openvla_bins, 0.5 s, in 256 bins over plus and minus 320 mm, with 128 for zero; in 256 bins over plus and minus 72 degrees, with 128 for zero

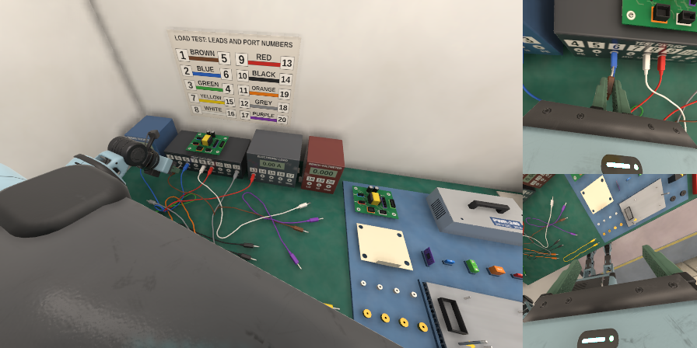R 340 -2 170, 0 68 73, 89 34 -32, 110. L -327 -16 752, 19 22 96, 93 28 -25, 11. Base. Head 28 47. Camera 617, 0 -68 -73

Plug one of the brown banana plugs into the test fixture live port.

128 128 128 128 128 128 255 122 129 141 128 120 119 0 128 128 128 128 128
